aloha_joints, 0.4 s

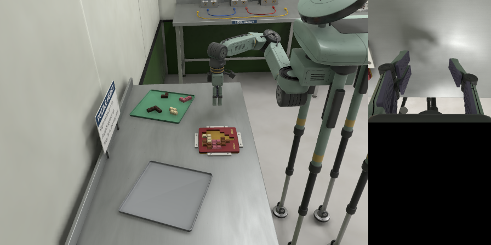R joints 87 107 -68 128 116 -96 45, 549 -108 930, 0 0 -100, 1 -100 0, 63. Torso joints 589. Base. Camera 622 1196 1712, 6 -81 -58, -100 -4 -5
[1.519, 1.861, -1.194, 2.232, 2.031, -1.676, 0.782, 0.53, 0.589, 0.000, 0.000, 0.000]

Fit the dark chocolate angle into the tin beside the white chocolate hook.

[1.507, 1.854, -1.156, 2.232, 1.968, -1.672, 0.689, 0.58, 0.589, 0.000, 0.000, 0.000]
